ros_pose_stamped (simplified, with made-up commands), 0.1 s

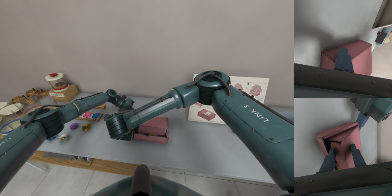R 429 48 105, 61 -14 -78, 77 -17 62, 38. L 553 37 46, -18 -75 -64, -15 -62 77, 0. Base. Camera 115 -3 523, 79 -3 -61, -4 -100 0
right_pose: {position: {x: 0.4289, y: 0.0481, z: 0.1053}, orientation: {x: 0.736, y: 0.592, z: 0.204, w: 0.257}}
right_gripper: {position: 0.0382}
left_pose: {position: {x: 0.5526, y: 0.0369, z: 0.0463}, orientation: {x: 0.899, y: -0.106, z: -0.049, w: 0.423}}
left_gripper: {position: 0.0000}
base: {forward: 0.0000, left: 0.0000, turn_left: 0.000}

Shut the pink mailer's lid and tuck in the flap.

right_pose: {position: {x: 0.4298, y: 0.0469, z: 0.0987}, orientation: {x: 0.737, y: 0.591, z: 0.204, w: 0.258}}
right_gripper: {position: 0.0374}
left_pose: {position: {x: 0.5515, y: 0.0366, z: 0.0458}, orientation: {x: 0.898, y: -0.106, z: -0.050, w: 0.423}}
base: {forward: -0.0001, left: -0.0001, turn_left: 0.000}
